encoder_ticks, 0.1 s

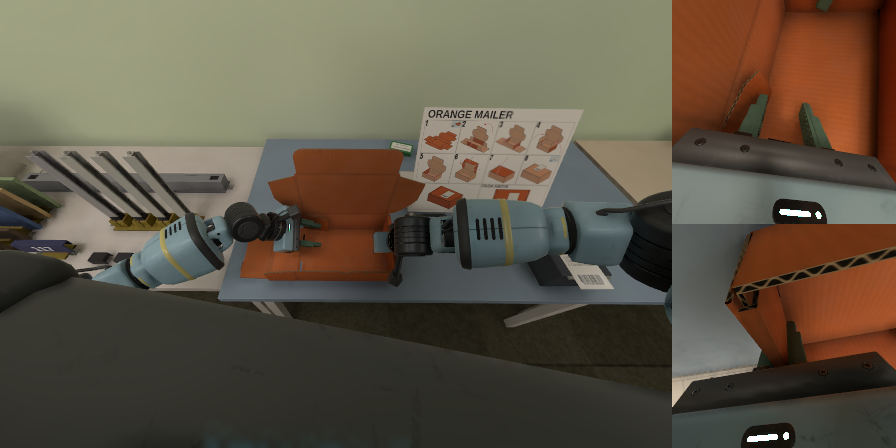R joints 106 23 -116 104 47 -61 -92, 499 -75 787, 41 7 -91, -18 98 0, 9. L joints 49 44 -48 107 63 -45 -48, 493 129 797, 37 -64 -67, -92 -19 -34, 43. Torso joints 437. Base. Head 10 55. Camera 168 13 1337, 57 10 -82, 18 -98 0
3253,2315,725,3236,2588,1359,1007,9,2603,2547,1503,3262,2766,1537,1507,43,437,0,0,2048,2165,2673

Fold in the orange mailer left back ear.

3251,2318,721,3241,2575,1364,1006,0,2579,2634,1520,3326,2868,1510,1497,43,437,0,0,2048,2165,2673
